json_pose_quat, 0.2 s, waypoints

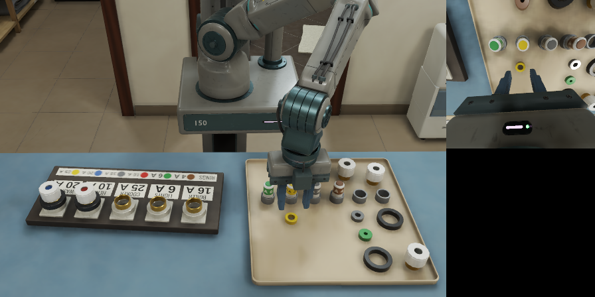R 531 132 59, 0 0 -100, -6 100 0, 39. Base. Camera 1145 -11 710, -77 0 -64, 1 100 -1
{"arm": {"position": [0.531, 0.132, 0.059], "rotation": [0.001, -0.028, 1.000, 0.001], "gripper": 0.039}, "base": [0.000, 0.000, 0.000]}

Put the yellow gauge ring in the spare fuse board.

{"arm": {"position": [0.531, 0.131, 0.031], "rotation": [0.002, -0.028, 1.000, 0.000]}}
